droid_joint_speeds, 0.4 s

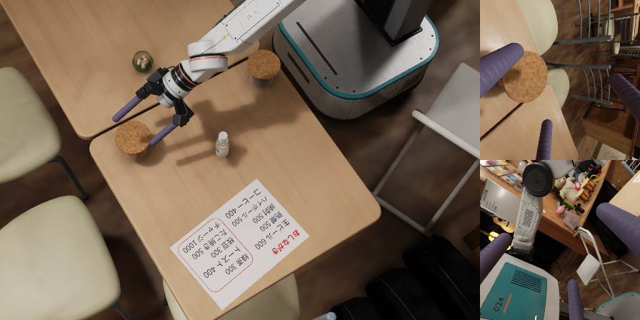R joints 144 74 36 125 27 -60 107, 447 -110 1129, -9 99 -7, 99 8 -14, 116. L joints 110 1 5 55 3 -3 -97, 964 213 863, 79 -6 -61, 61 -4 79, 116. Torso joints 657. Camera 1214 939 2398, -25 -31 -92, -85 53 5

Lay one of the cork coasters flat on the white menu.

[0.00, 0.00, 0.00, 0.00, 0.00, 0.00, 0.00, 0.00, -0.32, 0.00, 0.04, -0.43, -0.01, -0.13, 0.02, 0.00, 0.000]
